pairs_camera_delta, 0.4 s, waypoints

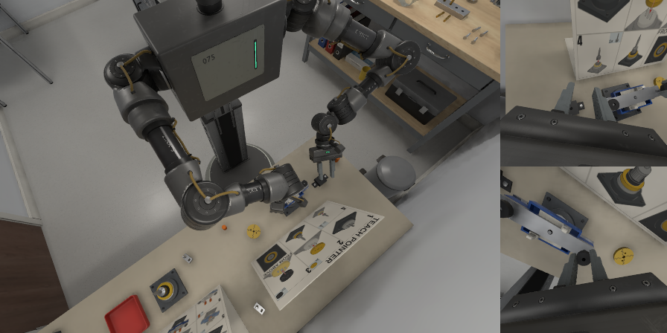R 104 145 900, 4 40 92, -16 91 -38, 23. L 302 35 906, 17 91 37, -98 20 -4, 35. Base. Camera 1837, -4 -39 -92

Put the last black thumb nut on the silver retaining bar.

R: position x=+0 y=+1 z=+3 grip=-23 | L: position x=+0 y=+0 z=+0 | base forward=+0 left=+0 turn_left=+0.0
